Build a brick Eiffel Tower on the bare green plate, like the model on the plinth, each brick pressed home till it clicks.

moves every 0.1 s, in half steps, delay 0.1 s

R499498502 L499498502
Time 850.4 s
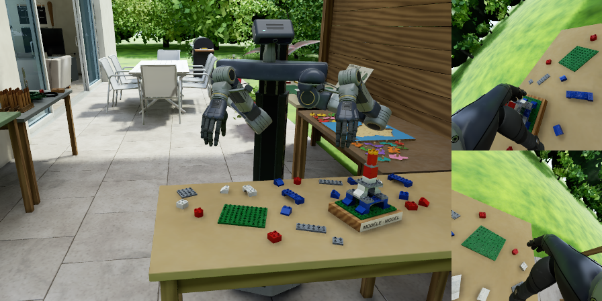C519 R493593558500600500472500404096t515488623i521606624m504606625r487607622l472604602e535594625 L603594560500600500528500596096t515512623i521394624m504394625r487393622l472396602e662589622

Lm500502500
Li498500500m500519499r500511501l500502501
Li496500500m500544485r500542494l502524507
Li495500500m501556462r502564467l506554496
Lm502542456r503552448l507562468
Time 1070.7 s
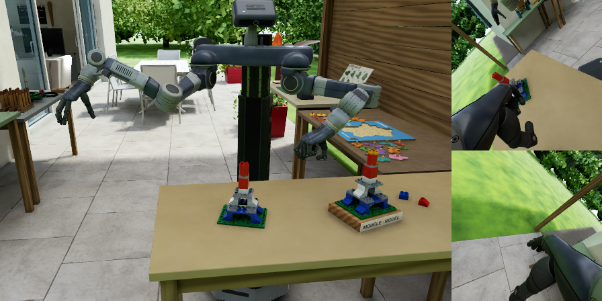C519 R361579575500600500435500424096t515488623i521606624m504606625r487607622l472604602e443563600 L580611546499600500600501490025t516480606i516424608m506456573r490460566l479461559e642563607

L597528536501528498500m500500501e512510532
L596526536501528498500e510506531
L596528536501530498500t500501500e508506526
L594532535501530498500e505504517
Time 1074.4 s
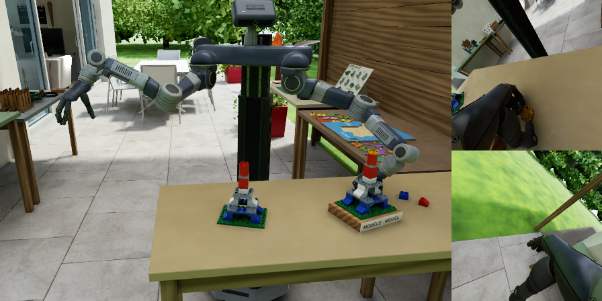C519 R361580576500600500435500424096t515488623i521606624m504606625r487607622l472604602e443564600 L640655567500600500580500440020t516478606i517429607m506456574r490460566l478461559e642578616

Lt501493498i501505498
Lt501493499m500500497r500500497l501500497
Lt501494500i500505500m500500497r500500497
L497504501t501495500i500505500m500500497l501500498
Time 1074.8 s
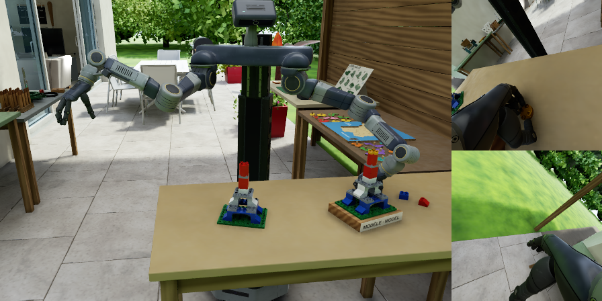C519 R361580575500600500435500424096t515488623i521606624m504606625r487607622l472604602e443564600 L640655567500600500580500440016t516475604i518432605m506456570r490460562l479461556e642578616

L499502502t501494500m500500497r500500497l500500498
L499500502t501493499i501506499m500500497l500500498
L499498502t501493499m500500497r500500497l500500498
hold
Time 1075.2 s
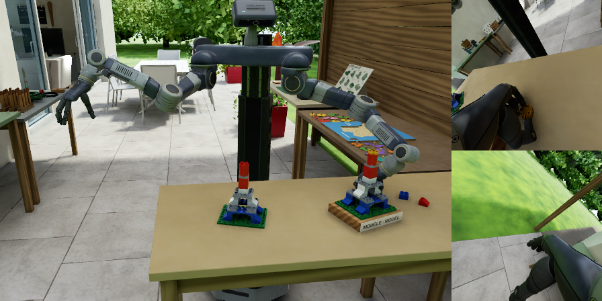C519 R361580575500600500435500424096t515488623i521606624m504606625r487607622l472604602e443564600 L640655567500600501580500439015t517474606i517432607m506456566r490460559l479461554e642578616

Lt501493498i501507498m500500497r500499498l500499498
hold
hold
L499478504m500499499r499499499l500499499e505486504
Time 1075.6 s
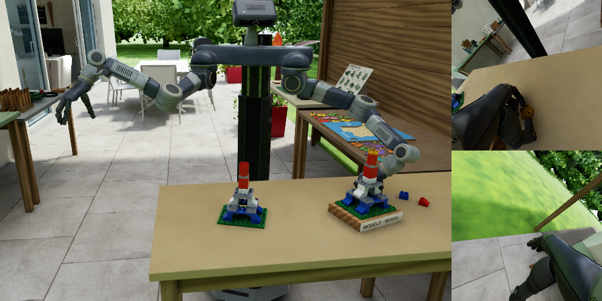C519 R361579575500600500435500424096t515488623i521606624m504606625r487607622l472604602e443564600 L640655567500600501580500439015t517474606i517432607m506456564r490459558l479460552e642578616

L495454502e511472510
L486432497498498499500e514468514
L469422491t501494498i501505498r500499499l500499499e512470508
L451420483500496500500t500496499i500503499r500498499e508470503
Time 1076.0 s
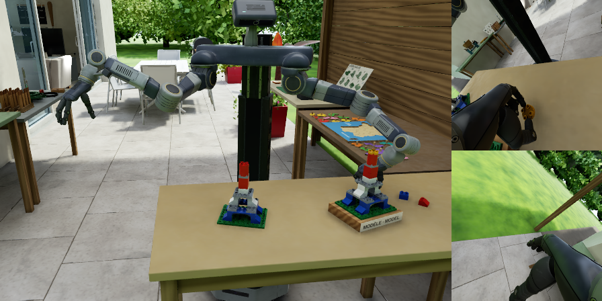C519 R361579575500600500435500424096t515488623i521606624m504606625r487607622l472604602e443564600 L637644567500600500580500440015t517474606i517432607m506455563r490459557l478459551e644573618

L436422477500492500500i501504499m500500501r500499500l501500500e505476493
L426424474500492500500t500495498e502476488
L424426475500492500500t500494498i501505499e500478483
L424428475499492502500t501493497i501506498m500500499r500499499e498474476
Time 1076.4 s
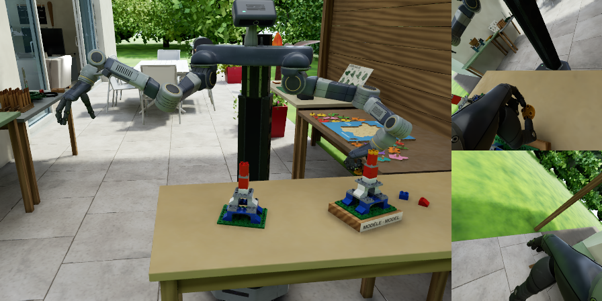C519 R361580575500600500435500424096t515488623i521606624m504606625r487607622l472604602e443564600 L621626561501600500583499445015t517474606i518432607m506455564r490458557l479458551e646566617

L422432475499492502500t501492497i501507497
L415448470499490502500
L408462467500490500500t501493498i501506498
L404472466500490500500t500494498e481492451
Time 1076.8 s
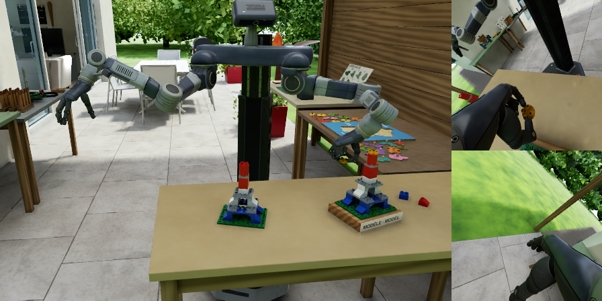C519 R361579575500600500435500424096t515488623i521606624m504606625r487607622l472604602e443564600 L603614554501600500587499450015t517474606i518432607m506455563r490457556l479459551e644562610

L403474468499490502500t500497499i500503499e478488448
L403474468499488502500t500496498m500500501e474490446
L401476467499488502500t500495498i500505498e471492445
L402476465499490502500t500496498i501504498
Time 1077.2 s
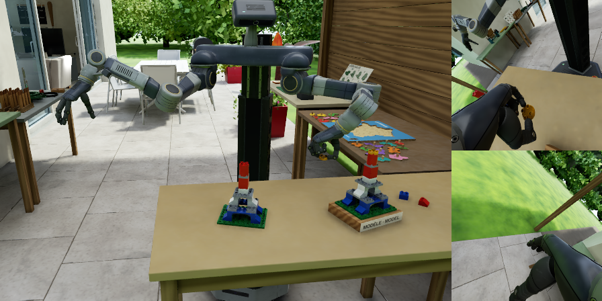C519 R361579575500600500435500424096t515488623i521606624m504606625r487607622l472604602e443563600 L584609547500600500590500457015t517474606i517432607m506455563r490457556l479459551e640560602

L404474466500490500500i501504499r500501501
L404474466500490500500i500503499l500500501e454488439
L402476465497490501500m500500501e452482443
L401476467497490501500t500497499r500500501
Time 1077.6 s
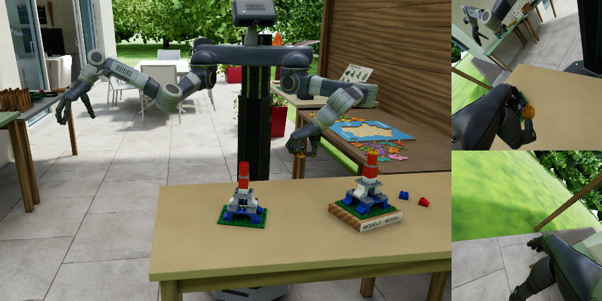C519 R361580575500600500435500424096t515488623i521606624m504606625r487607622l472604602e443564600 L559603538500600501594500465015t516474606i517432607m506455564r490458557l478459552e629557586

L403474468500490500500t500496499i501504499
L404474466500490500500t500497499i501503499e436486448
L404476466497488501500e434482451
L404476466497488501500i500504499e431482456
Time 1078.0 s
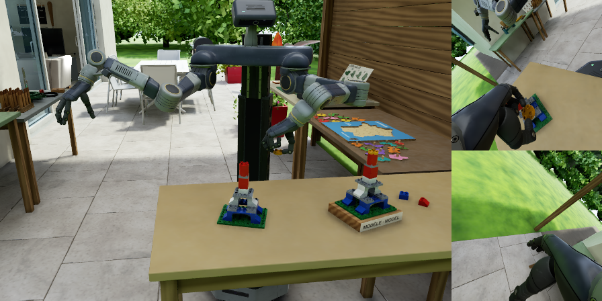C519 R361579575500600500435500424096t515488623i521606624m504606625r487607622l472604602e443563600 L538598531500600501596500472015t516474606i518432607m506455564r490458558l478459552e615553575

L405478469499490502500t500495498r500500499e424484458
L409488468500492500500t500496499e420490463
L419504471498492499500i501503499e424500469
L443520482497494501500e451510483
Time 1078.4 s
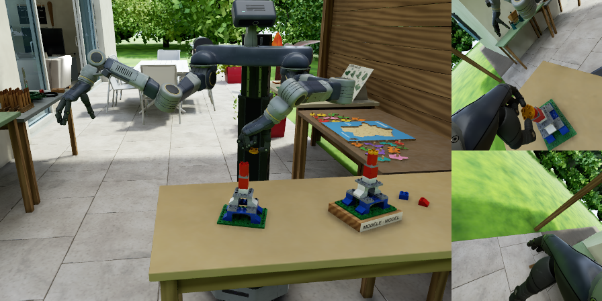C519 R361580575500600500435500424096t515488623i521606624m504606625r487607622l472604602e443564600 L518596524501600501598500479015t516474607i517433607m506455564r490458557l478459552e598551567

L471528492497496501500t501495498i501504498
L491522497t501496498m500500499
L500510500i500503499
L501504503m501500500
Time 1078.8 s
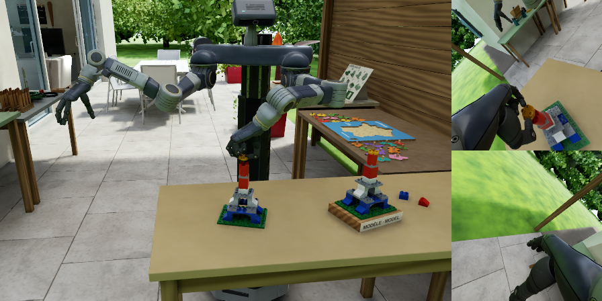C519 R361580575500600500435500424096t515488623i521606624m504606625r487607622l472604602e443563600 L514600522500600500598500481015t516474607i518433607m506455564r490458557l478459552e595553566

L501502503m500500501r500500501
Lt500497499
hold
hold
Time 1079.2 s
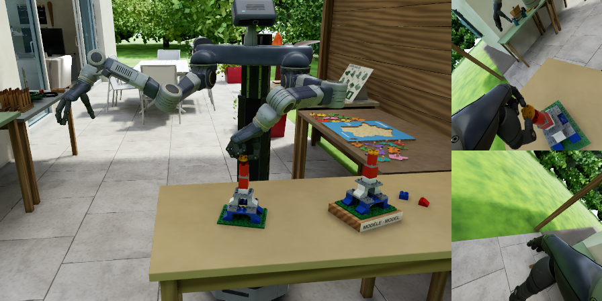C519 R361580575500600500435500424096t515488623i521606624m504606625r487607622l472604602e443563600 L513601522500600500598500481015t516474606i517432607m506455565r490458558l478459552e595554566

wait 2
L503500503
hold
L503498503
hold
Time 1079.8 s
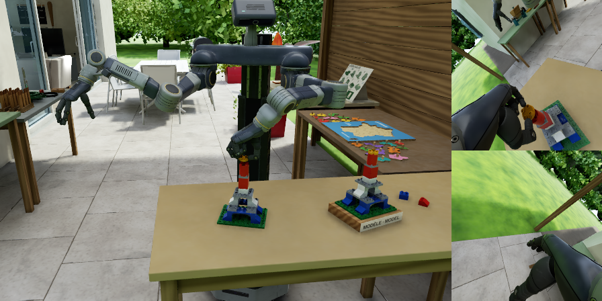C519 R361580575500600500435500424096t515488623i521606624m504606625r487607622l472604602e443563600 L514601522500600500598500481015t516474606i517432607m506455565r490458558l478459552e595554566

hold
L502500501496502494500
L503500499491504490500
L502500501489506490500
L502500501491504490500
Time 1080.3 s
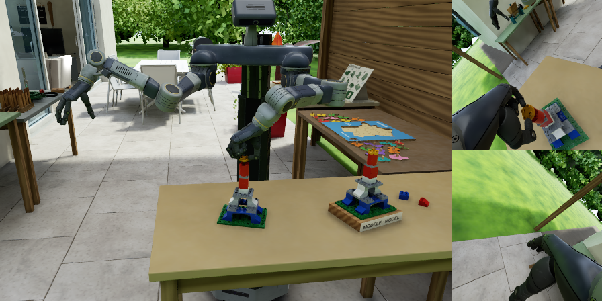C519 R361580575500600500435500424096t515488623i521606624m504606625r487607622l472604602e443563600 L514601522505600496598495479015t516474606i517432607m506455565r490458558l478459552e594552566

L502504501494502494500
L500510500
L499512502
L501510503
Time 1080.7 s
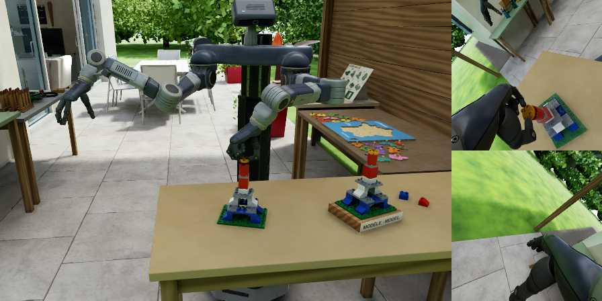C519 R361580575500600500435500424096t515488623i521606624m504606625r487607622l472604602e443563600 L514603521508599492597490478015t516474606i517432607m506455565r490458558l478459552e594552566

L503506503
L504502506
L503504503
hold
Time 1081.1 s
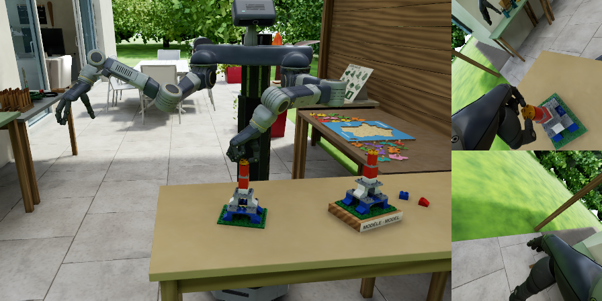C519 R361580575500600500435500424096t515488623i521606624m504606625r487607622l472604602e443563600 L514604522508599492597490478015t516474606i517432607m506455565r490458558l478459552e594552566

L502504501t500496499i501504499
Lt500495498r499500499
Li501505498m500500499
Lt500494498i501506498l500500499
Lt500493498i501507498r500499499
Lt500492497i501508497m500500499
L502504501502500501500t500494498i501506498
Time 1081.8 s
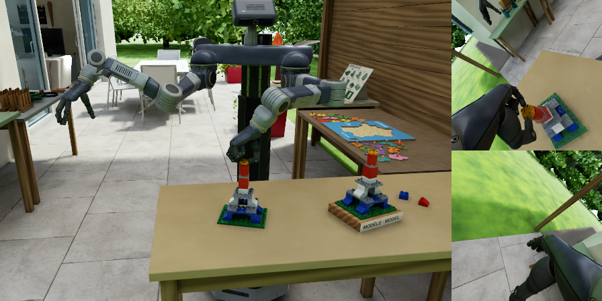C519 R361580575500600500435500424096t515488623i521606624m504606625r487607622l472604602e443563600 L514604522508599492597490478015t517474606i517432607m506455564r490457557l478459551e594553566

L503502499509500510500t500498499i500502499r500501500e496510499
L504502499516500516500t500501500i500499500m500500501
L504502499512500513500t500503500i500498500
Lt500504501i500497500
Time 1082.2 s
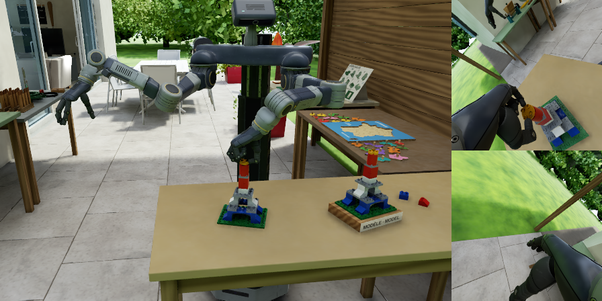C519 R361580575500600500435500424096t515488623i521606624m504606625r487607622l472604602e443563600 L514604522501600499597499477016t516474606i517431607m506455564r490458557l478459551e594555566

Lt500505501i500496500
L501496503t499506500i499494500m500501504r500502503l501502502
L501484503m500500506r500501506l501502505
L501472503t500503500m500500506r500501506l500501504
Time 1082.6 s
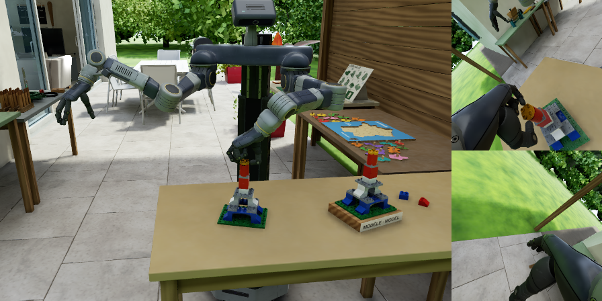C519 R361580575500600500435500424096t515488623i521606624m504606625r487607622l472604602e443563600 L515604522500600500597500477025t516480606i517426607m506456566r490459558l478460552e594555566

L501460503m500500506l500501503
L501456503r500500502l500500502
L501470503m500501503r500500502
Lr500500502l501500502
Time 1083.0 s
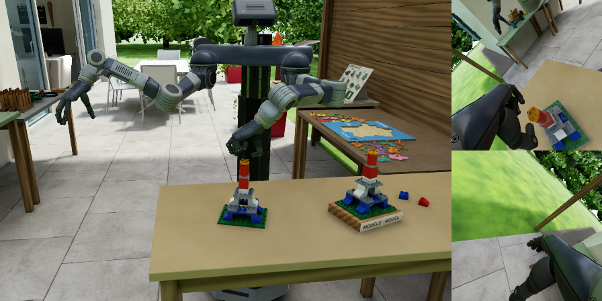C519 R361580575500600500435500424096t515488623i521606624m504606625r487607622l472604602e443563600 L515596522500600500597500477027t516482607i516424607m506456573r490460563l478461557e594552566

Lr500500502
Lr500500502l500500502
Ll500500502
hold
L501498503t500500501i500499502
Lt501504508i499493510
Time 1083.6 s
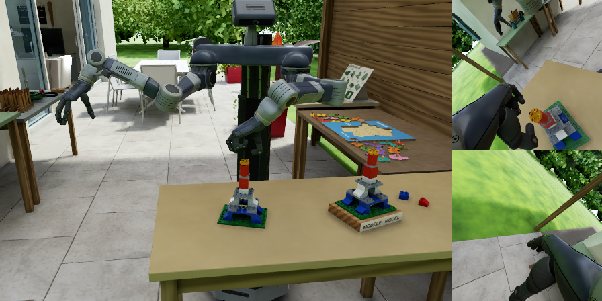C519 R361580575500600500435500424096t515488623i521606624m504606625r487607622l472604602e443563600 L515596522500600500597500477027t516482607i516424608m506457574r490460566l478461560e594552566

Lt503514515i498482516
Lt500524515i499477514
Lt500525509i501482507
Lt498516502
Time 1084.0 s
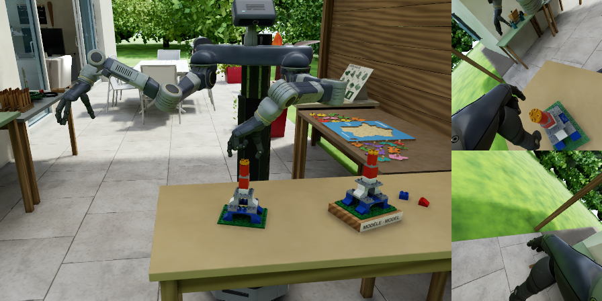C519 R361580575500600500435500424096t515488623i521606624m504606625r487607622l472604602e443563600 L515596522500600500597500477056t518500623i514402624m506457574r490460566l478461560e594552566

Lt498506500i500495499
Lt498503499i500497499
hold
L501500504t500488501i500512501
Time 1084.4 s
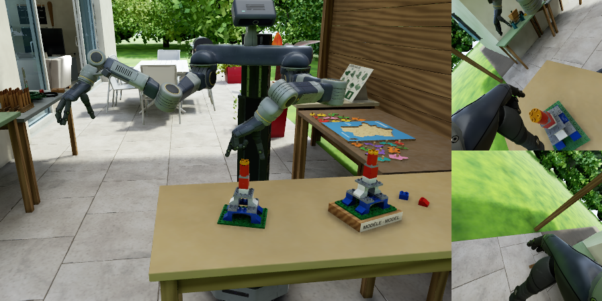C519 R361580575500600500435500424096t515488623i521606624m504606625r487607622l472604602e443563600 L515596522500600500597500477071t515512623i515395624m506457574r490460566l478461560e594552566

L500500511t500483501i500517501
L502500513t500484501i500515501e504498501
L503498510501500503500t500488500i500513500e504498501
L502498505502500505500t500486500i500513500
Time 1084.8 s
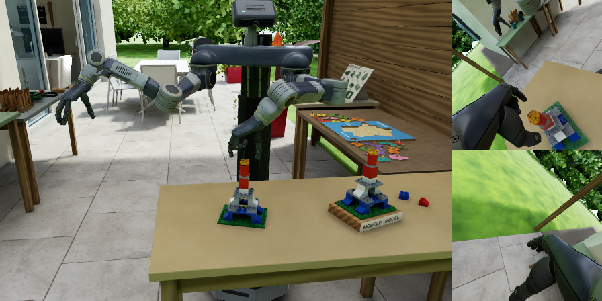C519 R361580575500600500435500424096t515488623i521606624m504606625r487607622l472604602e443564600 L515596523500600500597501477045t515494624i515413625m506457574r490460566l478461560e595551566

L501500503502500507500t500486500i500512500
Lt500488500i500512500
Lt500491500i500512500
Lt500492500i500512500
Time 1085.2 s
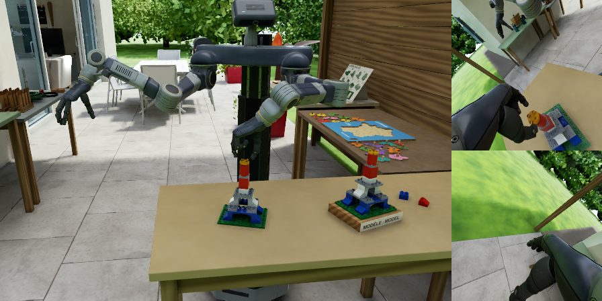C519 R361580575500600500435500424096t515488623i521606624m504606625r487607622l472604602e443563600 L514596523496600501597504477022t515479624i515429625m506457574r490460566l478461560e596553566

Lt499491500i500512500
L501500503t500490500i501510500
Lt500489500i500505500
Lt500497499i500504499
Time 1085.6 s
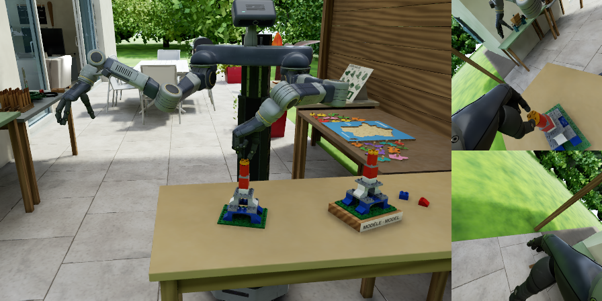C519 R361580575500600500435500424096t515488623i521606624m504606625r487607622l472604602e443563600 L514596523497600501597504477004t515468625i516441626m506457574r490460566l478461560e596553566

Lt501486495i502516494m500500498r500500498l500500498
Lt500498499i500502499m500500501r500500499l501500500
L501500503t501487496i502510496m500500499r500500498l501500499
Lt501485495i502511495m500500497r500500497l501500497
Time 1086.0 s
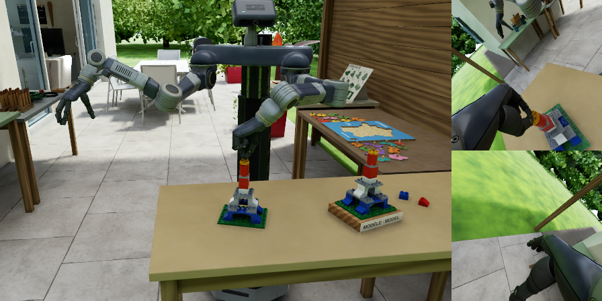C519 R361580575500600500435500424096t515488623i521606624m504606625r487607622l472604602e443563600 L514596523497600501597504477000t515461622i517448623m506457574r490460565l479461559e596553566

Lt503478490i504520490m500500497l501500497
Lt502484493i503515493m500500497r500500497
Lt500506502i499493503m500500503r500500503l500500503
L502500501t500504501i499495502m500500502r500500502l500500502
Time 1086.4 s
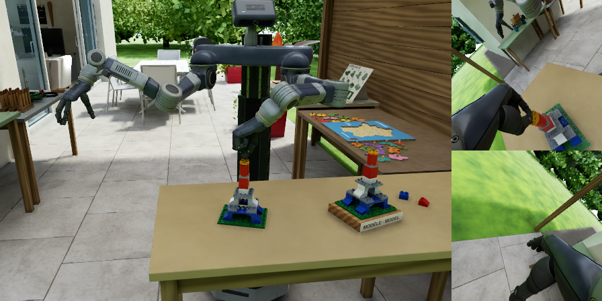C519 R361580575500600500435500424096t515488623i521606624m504606625r487607622l472604602e443563600 L514596523497600501597504477000t515459622i517448623m506457571r490460563l479461557e596553566

Lt500505502i499494502m500500503r500500503l500500503
L501500503t500504501i500496501r500500502l500500501
Li500497501m500500501
Lt500501501
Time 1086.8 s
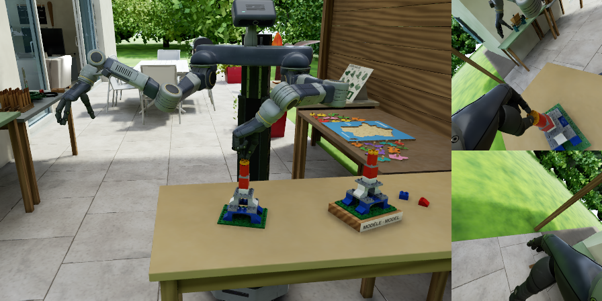C519 R361580575500600500435500424096t515488623i521606624m504606625r487607622l472604602e443563600 L514597523497600501597504477000t515465624i516442626m506457574r490460566l479461559e596553566

hold
L501500503
hold
Li500501500
hold
L501500503t500499500
L501504503
L501508503
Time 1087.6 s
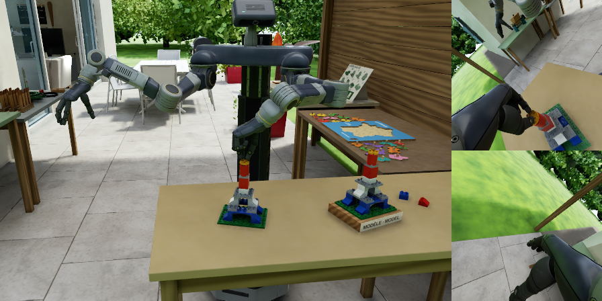C519 R361580575500600500435500424096t515488623i521606624m504606625r487607622l472604602e443563600 L514597523497600501597504477000t515464625i516442626m506457574r490460566l479461559e596553566

L501512503
L501520503
L501524503
L502530501
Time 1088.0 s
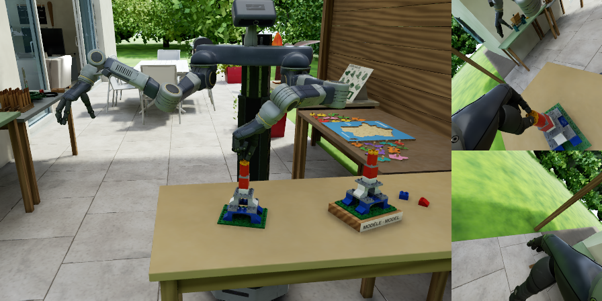C519 R361579576500600500435500424096t515488623i521606624m504606625r487607622l472604602e443563600 L514598524496600501597504477000t514464624i516442626m506457574r490460566l479461559e596554566

L500536500t501500500
L500538500i500501499
Lt502502500
L498532499t502503501
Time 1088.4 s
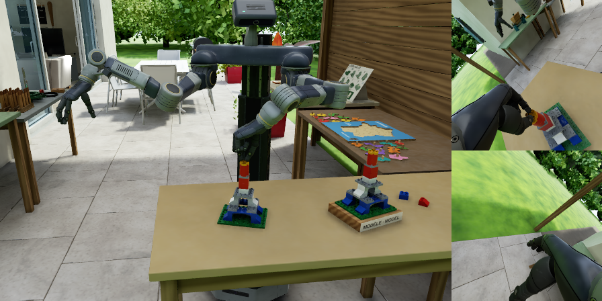C519 R361579576500600500435500424096t515488623i521606624m504606625r487607622l472604602e443564600 L515598524496600500597504478000t514462623i516442626m506457574r490460566l479461559e596555566

L498520499
L498506499503502499500t501500501i500504499r500500499e496494499
L499492502502502494500t501492498i501510497m500500498r500500497l500500498
L499482504500500494500t500493498i501508497r500500498
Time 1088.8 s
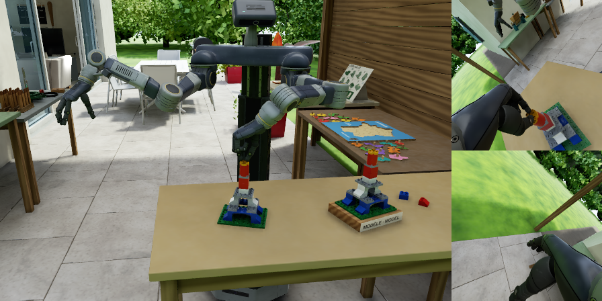C519 R361580575500600500435500424096t515488623i521606624m504606625r487607622l472604602e443564600 L514598523498600500597502477000t516463624i516444625m506457574r490460566l479461559e595552566

L501474504t500504500i500495500m500500499l500500499
L502478505t500518502i499481502m500500501r500500501l500500501
Lt499523502i498477502m500500502r500500502l500500502
hold
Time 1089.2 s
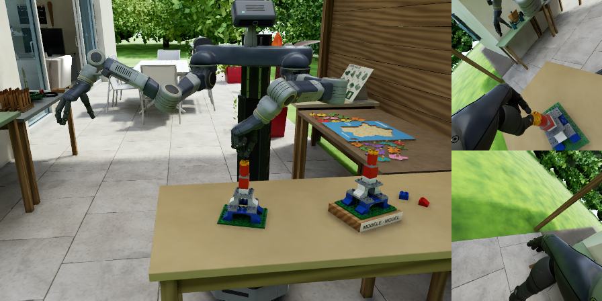C519 R361579576500600500435500424096t515488623i521606624m504606625r487607622l472604602e443564600 L514594523500600500597500477008t515469624i516437625m506457573r490460565l478461558e595550566

L502502501t500509500
hold
hold
hold
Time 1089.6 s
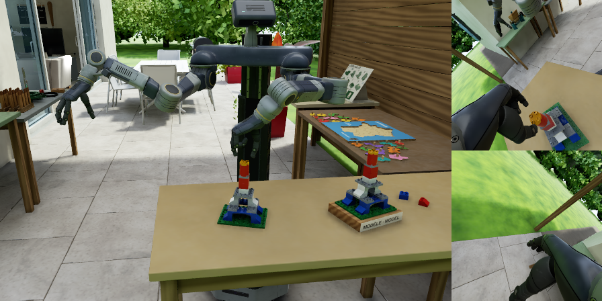C519 R361580575500600500435500424096t515488623i521606624m504606625r487607622l472604602e443564600 L514595523500600500597500477027t515482625i515424626m506457574r490460566l478461560e595550566

hold
hold
L501478503
L504456508
L517448529
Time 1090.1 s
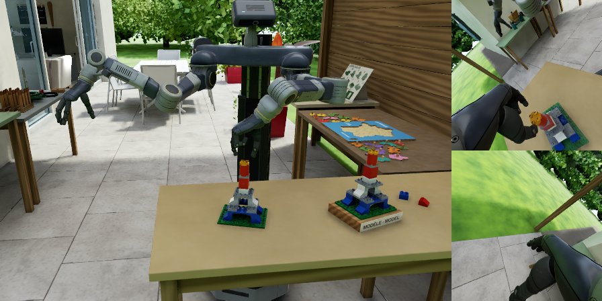C519 R361580575500600500435500424096t515488623i521606624m504606625r487607622l472604602e443564600 L514591523500600500597500477027t515482625i515424626m506457574r490460566l478461560e595548566

L536454553e552474520
L550468575e573478532
L558482588e585492543
L560488593e583496548
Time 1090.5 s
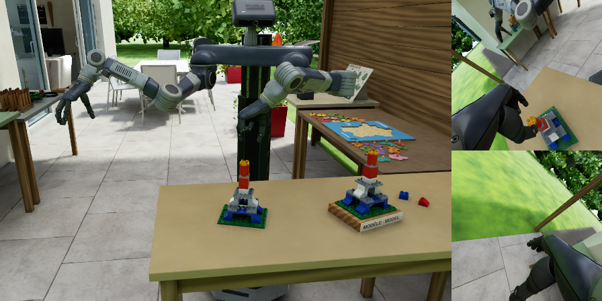C519 R361580575500600500435500424096t515488623i521606624m504606625r487607622l472604602e443563600 L523583536500600500597500477027t515482625i515424626m506457574r490460566l478461560e611544573

L561490591e577498553
L559490591e571500557
L559490591e567500562
L556490588e562502564
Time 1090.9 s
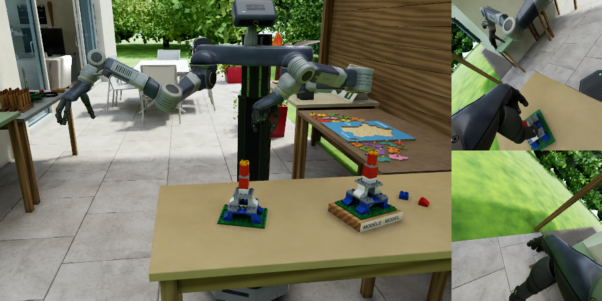C519 R361580575500600500435500424096t515488623i521606624m504606625r487607622l472604602e443563600 L536581555500600500597500477027t515482625i515424626m506457574r490460566l478461560e628544586

L552492580e551506560
L541494563e538508549
L529494544e522506533
L514498522e511502517
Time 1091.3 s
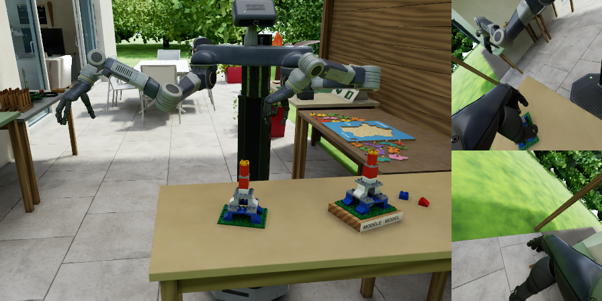C519 R361580576500600500435500424096t515488623i521606624m504606625r487607622l472604602e443564600 L546580571500600500597500477027t515482625i515424626m506457574r490460566l478461560e637545598

L504500508
hold
hold
hold
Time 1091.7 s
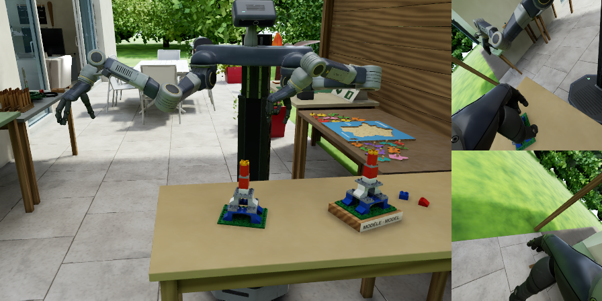C519 R361580575500600500435500424096t515488623i521606624m504606625r487607622l472604602e443564600 L547579572500600500597500477027t515482625i515424626m506457574r490460566l478461560e638545599

hold
hold
hold
hold
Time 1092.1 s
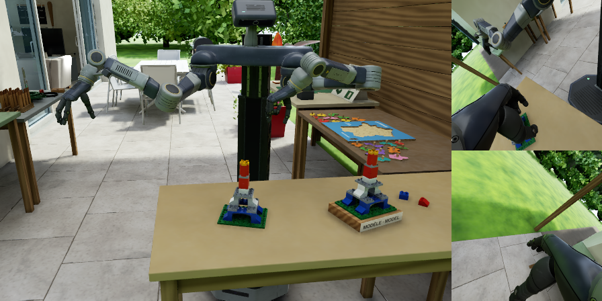C519 R361580575500600500435500424096t515488623i521606624m504606625r487607622l472604602e443564600 L547579572500600500597500477027t515482625i515424626m506457574r490460566l478461560e638545599

hold
hold
hold
hold
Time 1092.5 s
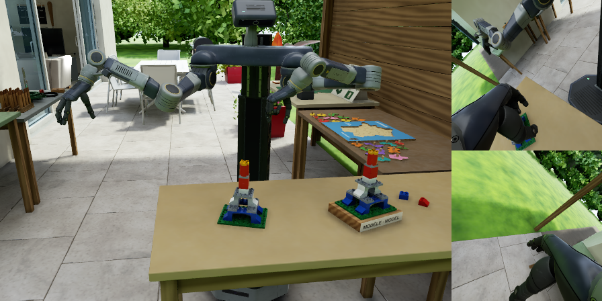C519 R361580575500600500435500424096t515488623i521606624m504606625r487607622l472604602e443564600 L547579572500600500597500477027t515482625i515424626m506457574r490460566l478461560e638545599

done
